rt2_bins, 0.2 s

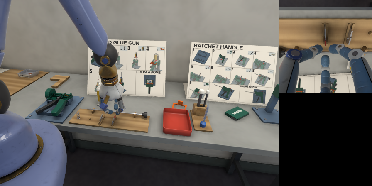R 319 -241 49, 20 -3 -98, 64 76 10, 16, tips 0 -16 147, 14 8 146, -14 8 146. Base. Camera -222 -314 443, 86 -5 -50, -4 -100 2

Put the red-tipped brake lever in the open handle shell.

0 127 128 119 129 127 128 225 128 128 128 128 128 128 128 128 128 128 128 128
